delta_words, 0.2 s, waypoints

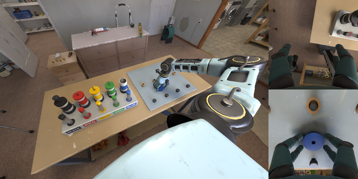R 210 564 463, 1 100 0, 90 -1 43, 54, tips 19 -34 131, 19 37 131, -19 36 131, -19 -37 131. L -520 268 32, 0 100 0, 81 0 58, 112, tips 19 66 131, 19 -66 131, -19 -66 131, -19 66 131. Base. Head -35 52. Camera 591, 0 79 62, 100 0 0

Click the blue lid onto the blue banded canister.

R down 1 tipaway 0 close 17t500507500i500491500m500491500r500509500 L right 0 tipaway 0 B500500500
